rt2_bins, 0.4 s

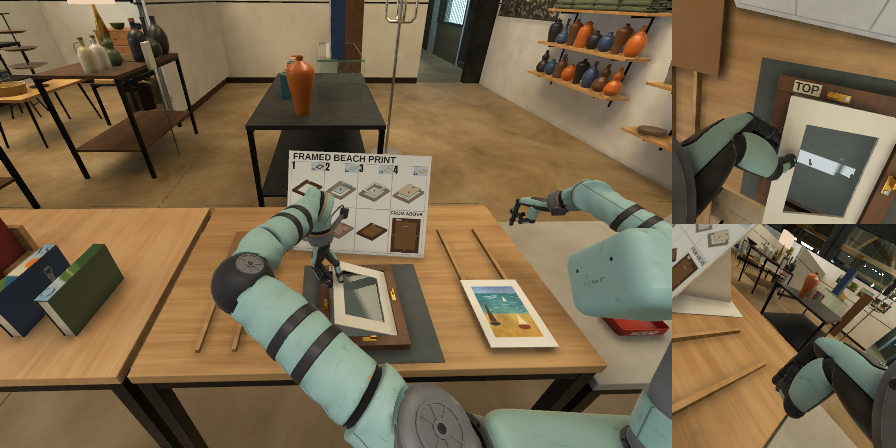R 744 -162 93, 3 28 -96, 89 42 15, 0, tips 18 37 68, 15 40 105, 5 37 62. L 508 347 64, -40 -65 -65, -15 -65 74, 0, tips 13 -36 102, 17 -49 104, 3 -48 105. Base. Camera -30 328 632, 81 4 -59, 5 -100 1

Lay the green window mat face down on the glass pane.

0 128 128 128 128 128 128 255 128 128 128 128 128 128 128 128 128 127 129 119 164 130 128 188 128 140 130 129 118 129 128 119 129 128 128 128
